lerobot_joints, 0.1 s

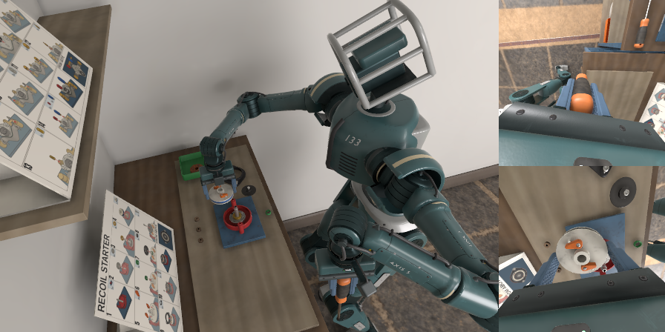R joints 75 35 -75 93 -102 96 -34, 493 -154 117, 1 0 -100, -100 -1 -1, 87. L joints 111 89 -83 124 106 -115 116, 296 390 283, -1 4 -100, 98 -20 -2, 29. Torso joints 402. Base. Camera 523 754 1030, -12 -74 -67, -97 24 -10
{"right_j1.pos": 75.1, "right_j2.pos": 34.8, "right_j3.pos": -75.1, "right_j4.pos": 93.2, "right_j5.pos": -102.4, "right_j6.pos": 96.5, "right_j7.pos": -34.3, "right_grip.pos": 79, "left_j1.pos": 111.2, "left_j2.pos": 89.2, "left_j3.pos": -82.8, "left_j4.pos": 124.2, "left_j5.pos": 105.8, "left_j6.pos": -114.7, "left_j7.pos": 116.2, "left_grip.pos": 26, "t1.pos": 402.1, "forward.pos": 0.0, "left.pos": 0.0, "turn_left.pos": 0.0}

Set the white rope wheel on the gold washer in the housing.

{"right_j1.pos": 75.2, "right_j2.pos": 30.7, "right_j3.pos": -75.4, "right_j4.pos": 97.3, "right_j5.pos": -102.1, "right_j6.pos": 98.1, "right_j7.pos": -26.3, "right_grip.pos": 73, "left_j1.pos": 111.2, "left_j2.pos": 89.2, "left_j3.pos": -82.8, "left_j4.pos": 124.2, "left_j5.pos": 105.8, "left_j6.pos": -114.7, "left_j7.pos": 116.2, "left_grip.pos": 0, "t1.pos": 402.1, "forward.pos": 0.0, "left.pos": 0.0, "turn_left.pos": 0.0}
